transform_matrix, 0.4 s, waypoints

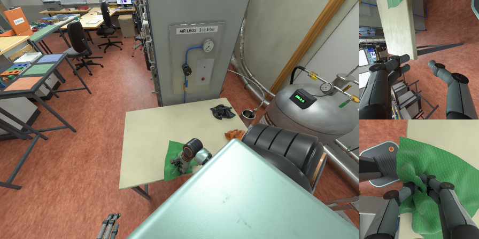R 304 -204 805, 14 25 -96, 95 -32 5, 0, tips 0 -6 146, 12 6 147, -12 7 147. L 284 159 859, 59 -53 -61, -45 41 -79, 37, tips 0 28 146, 12 -27 146, -12 -26 146. Base. Head -40 50. Camera 109 -49 1541, 49 -41 -77, -64 -77 0
right matrix: 0.291 0.947 0.139 0.304 0.913 -0.318 0.255 -0.204 0.285 0.053 -0.957 0.805; gripper: 0.000; thumb: 0.000 -0.006 0.146; index: 0.012 0.006 0.147; middle: -0.012 0.007 0.147
left matrix: -0.671 -0.454 0.586 0.284 -0.742 0.413 -0.528 0.159 -0.002 -0.789 -0.614 0.859; gripper: 0.037; thumb: 0.000 0.028 0.146; index: 0.012 -0.027 0.146; middle: -0.012 -0.026 0.146
base: 0.000 0.000 0.000
head: -0.696 0.872

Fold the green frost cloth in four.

right matrix: 0.282 0.949 0.138 0.288 0.916 -0.310 0.256 -0.183 0.286 0.054 -0.957 0.805; thumb: 0.000 0.007 0.140; index: 0.012 -0.005 0.142; middle: -0.012 -0.004 0.142
left matrix: -0.663 -0.467 0.585 0.284 -0.749 0.414 -0.518 0.159 0.000 -0.781 -0.624 0.859; gripper: 0.038; index: 0.012 -0.027 0.147; middle: -0.012 -0.027 0.147
base: 0.000 0.000 0.001
